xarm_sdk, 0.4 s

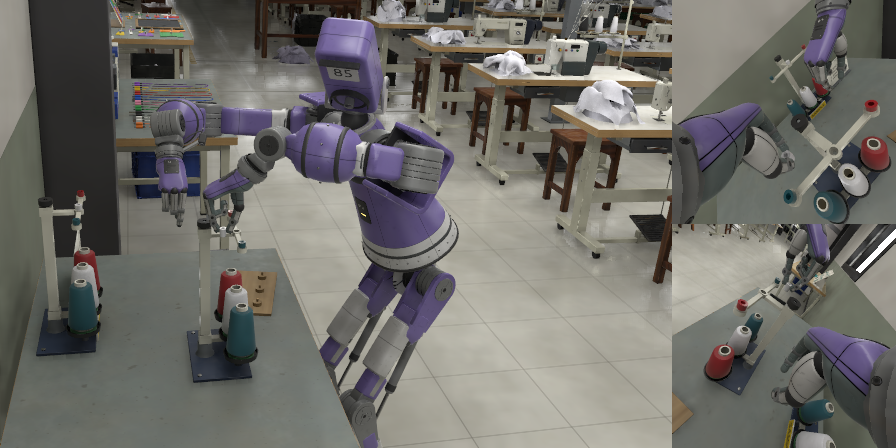R 541 -41 291, 0 0 -100, 32 95 0, 16, tips 15 25 124, 16 68 126, 6 44 74, -10 40 66. L 528 175 345, 0 0 -100, -82 58 0, 3, tips 15 -34 124, 16 -59 125, 6 -44 63, -10 -42 56. Base. Camera 1189 1596 985, -52 -77 -37, -84 53 6
right.set_servo_cartesian([540.9, -40.5, 291.2, -180.0, -0.2, 161.4])
right.set_gripper_position(138)
right.move_thumb(14.9, 25.3, 124.2)
right.move_index(15.6, 68.2, 125.8)
right.move_middle(6.1, 43.6, 74.2)
right.move_ring(-10.0, 40.2, 66.1)
left.set_servo_cartesian([528.0, 175.3, 345.1, -179.8, 0.1, -125.3])
left.set_gripper_position(25)
left.move_thumb(15.1, -33.6, 124.1)
left.move_index(15.8, -58.8, 125.2)
left.move_middle(6.4, -44.1, 63.4)
left.move_ring(-9.8, -42.2, 56.0)
base.move(0.0, 0.0, 0.0)

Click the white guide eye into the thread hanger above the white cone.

right.set_servo_cartesian([541.1, -40.3, 291.3, -180.0, -0.2, 161.3])
right.set_gripper_position(137)
right.move_thumb(15.0, 24.9, 124.4)
right.move_index(15.5, 68.1, 125.8)
right.move_middle(6.6, 43.7, 74.4)
right.move_ring(-10.0, 40.2, 66.2)
left.set_servo_cartesian([489.5, 152.7, 347.7, -180.2, -0.3, -123.5])
left.set_gripper_position(0)
left.move_thumb(16.5, -46.3, 119.6)
left.move_index(17.9, -45.8, 120.7)
left.move_middle(6.3, -44.1, 63.3)
left.move_ring(-9.8, -42.3, 55.9)
base.move(-0.1, 0.0, 0.0)
